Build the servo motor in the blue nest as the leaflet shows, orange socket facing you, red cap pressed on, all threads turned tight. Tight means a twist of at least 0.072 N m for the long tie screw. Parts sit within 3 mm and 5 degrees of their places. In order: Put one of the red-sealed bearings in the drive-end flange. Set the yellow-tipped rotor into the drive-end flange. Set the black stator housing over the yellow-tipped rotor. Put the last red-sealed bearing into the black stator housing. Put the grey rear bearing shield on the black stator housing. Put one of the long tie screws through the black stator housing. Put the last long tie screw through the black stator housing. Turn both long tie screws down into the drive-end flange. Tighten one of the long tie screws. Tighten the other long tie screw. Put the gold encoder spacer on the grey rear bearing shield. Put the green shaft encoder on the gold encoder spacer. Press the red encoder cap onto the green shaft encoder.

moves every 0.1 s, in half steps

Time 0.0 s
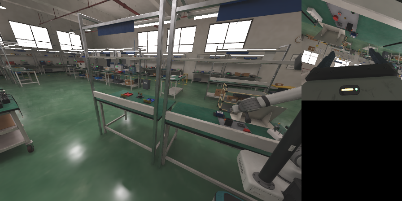C522 R672585425546552572412534532110e724514351

hold
B497500500
B489500500
B479500500
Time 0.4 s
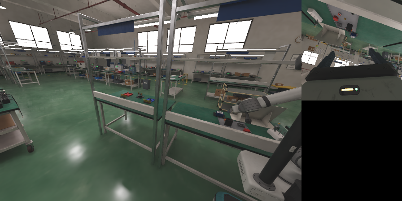C522 R671585423546552572412534532110e723514349

B470500500
B462500500
B457500499
B454500499
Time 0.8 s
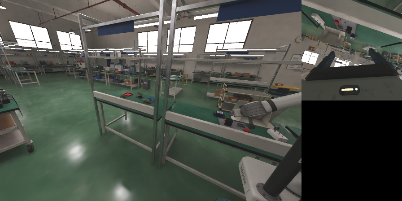C522 R662585408546552572412534532110e715514335

B454500499
B457500499
B463500499
B472500499
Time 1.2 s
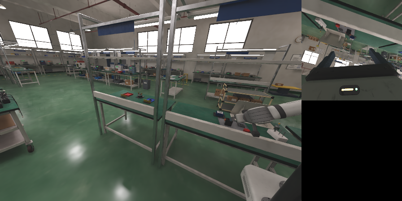C522 R654585394546552572412534532110e706514320

B481500499
hold
B498500502
B500500508
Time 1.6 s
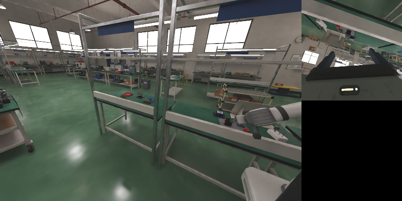C522 R652585391546552572412534532110e703514316

B500500517
B501500529
B501500540
B501500549
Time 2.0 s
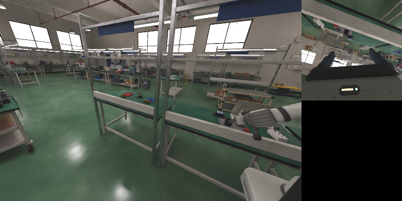C522 R648585389543552574410534528110e703514316

R499500497 B501500557
B501500566
B501499574
B500499582
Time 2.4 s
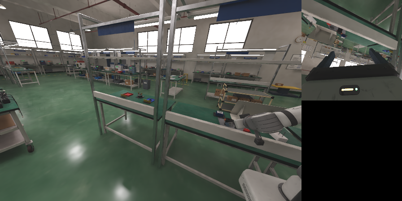C522 R636585382532552579407534514110e701514318

B500499589
R498500499 B501498597
B501497602
B501497610
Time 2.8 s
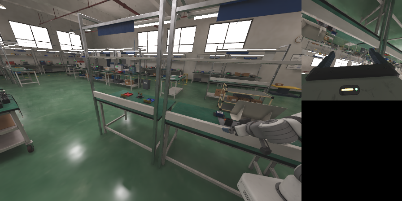C522 R621585370516552584406534497110e698514320

R500500500500498500500 B501497616
B501496620
R500500500 B501495624
B501494627
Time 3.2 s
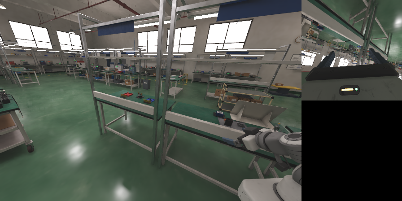C522 R608584352495552585410534474110e694514321

B502494630
B499490628
B501492627
B504494627
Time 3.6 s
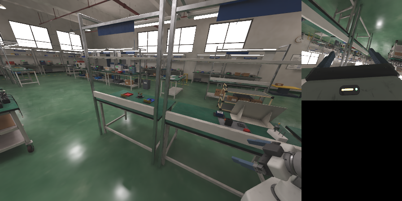C522 R595585327471552580421534450110e688514322

B500487615
B500487607
B504492601
B503486594
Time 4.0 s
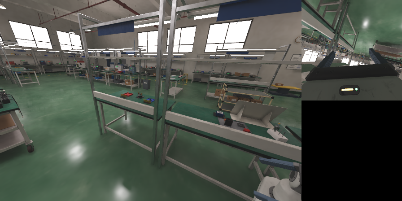C522 R592586302453552571436535432110e683514320

B502484590
B505487590
B504483586
R506498502 B503481578
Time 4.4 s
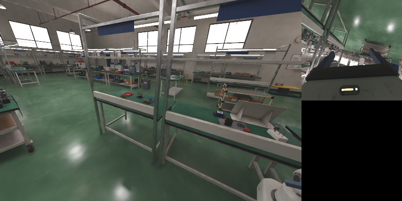C522 R596585283440552561450534421110e681515317

R510496503 B505482574
B505480569
B504478557
R509496505 B505479550
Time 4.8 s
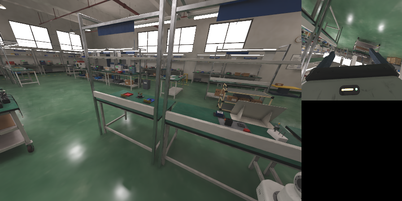C522 R600584271433552553460534415110e678515315

B505479546
R497500501500502500500 B504477538
B504478530
B503477523
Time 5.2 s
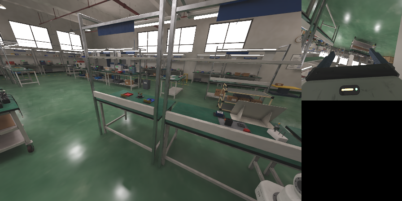C522 R601584265430552548465534413110e677514314

hold
hold
hold
hold
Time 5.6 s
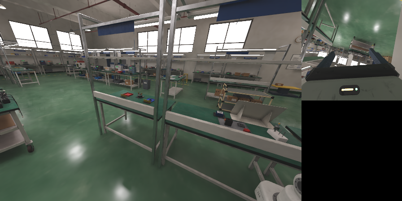C522 R601585264429552547467534412110e677514314

R499500502
hold
hold
hold
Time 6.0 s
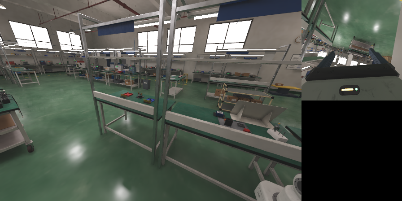C522 R601585263429552547467534412110e676514314

hold
B500500500
R500490500e500492500
R500474500e500476500
R500460500e500462500
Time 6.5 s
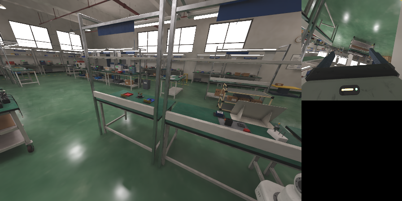C522 R601583263429552547467534412110e677512314

R500452500e501458503
R500452500e501458503
R500458500e500458500
R500472500e497460495
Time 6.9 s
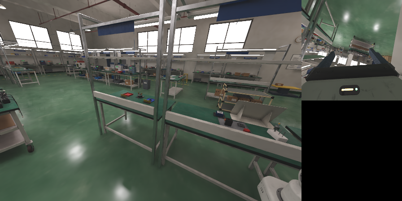C522 R601572263429552547467534412110e677503315

hold
hold
hold
hold
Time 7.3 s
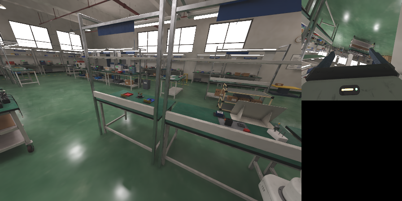C522 R601571263429552547467534412110e676501314

hold
hold
R499500504498502499500
R496502507496504499500
R494506513494508500500
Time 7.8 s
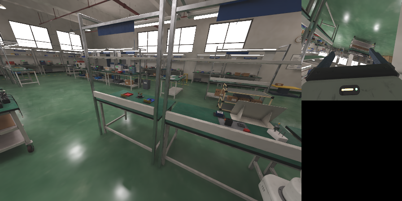C522 R601571264429553547466533412110e677501314

R493510517490514499500
R491514522485518500500
R487516529484522499500
R487518536482526498500
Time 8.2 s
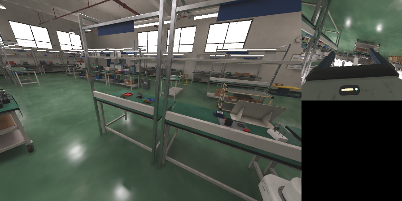C522 R599574269436558551455525414110e677501314

R486520538477530501500
R485522541474534502500
R485524548472540502500
R486524550470544503500
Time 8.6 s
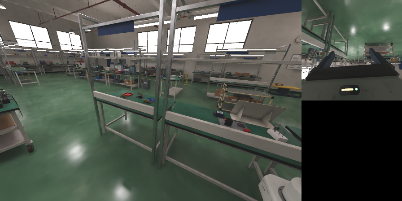C522 R595579278449567553434509425110e678501314

R486524552467546506500
R488524553466550508500
R487524555466554508500
R487524555465558510500
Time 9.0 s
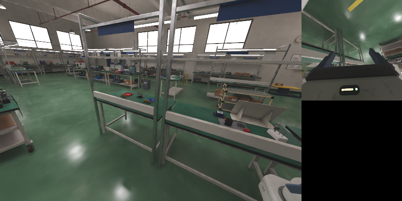C522 R592584290465579551411490455110e680501313

R488522557464562514500
R490518560464564516500
R488516559465566518500
R487514561467568519500
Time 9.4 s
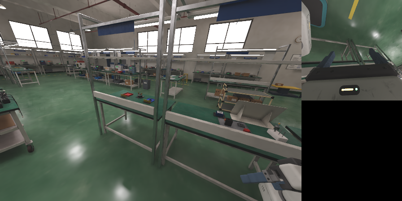C522 R590589303478588541404473506110e683501312

R487512561466568521500
R489508563468568521500
R490504564470570522500
R488502565472570523500
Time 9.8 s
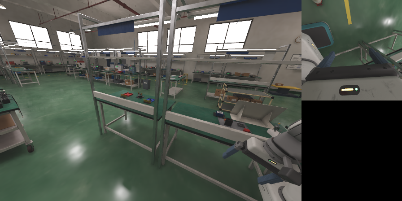C522 R587591317482594529426468559110e684501309

R489500568473568525500
R491496568476566524500
R496494568478564524500
R496494568480562523500
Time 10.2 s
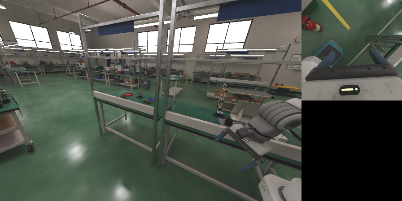C522 R585590331477595521471473592110e685501306

R499492569482560524500
R500490567483556522500
R504490562485550521500
R505490558488546519500
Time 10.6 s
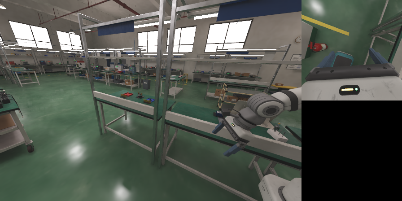C522 R585589344471594519511484598110e685501304

R507490552488542517500
R508490549491536514500
R508490542494530513500
R506492533495524511500
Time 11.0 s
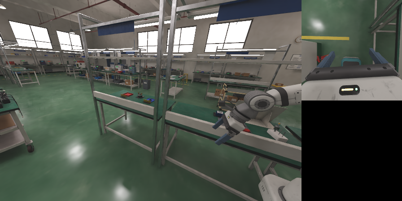C522 R587587355465591521540494591110e685501302

R505494525495518509500
R505496518496514505500
R503498509
hold
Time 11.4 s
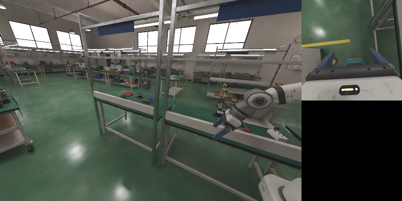C522 R588586360463590522552500585110e685501301

hold
hold
B502500500
R500500500 B504500500
B507500500
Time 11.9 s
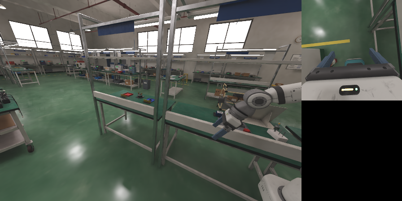C522 R587586361463590522552500586110e684501302

B510500500
B514500500
B517500501
B519500501
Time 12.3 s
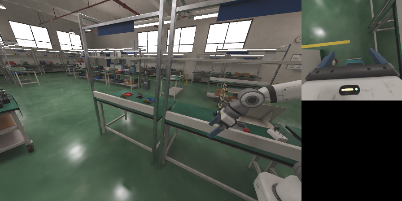C522 R583586363463590522552500586110e679501305

B522500501
B525500501
B528500502
B530500502
